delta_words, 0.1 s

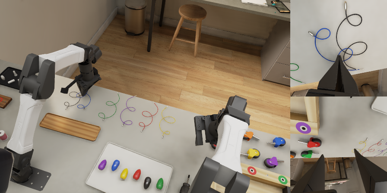R 284 752 415, -10 90 42, -99 -5 -11, 75. L -241 850 713, 1 100 4, -72 -2 70, 1. Camera 870, 5 76 64, 100 -7 0

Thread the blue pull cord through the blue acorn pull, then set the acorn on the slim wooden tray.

L open 8
